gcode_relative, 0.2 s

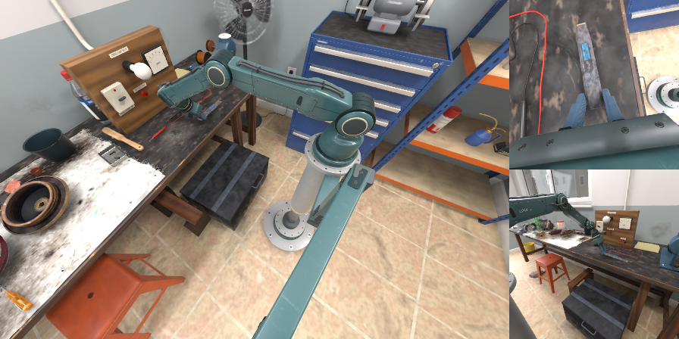R 626 -39 36, 5 -51 -86, -100 -10 0, 31. Camera 54 439 606, 26 -48 -84, -88 -48 0

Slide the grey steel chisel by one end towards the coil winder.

G91 G1 X4.6 Y-43.1 Z-0.2 A0.5 B-0.1 C-2.0 S20.9
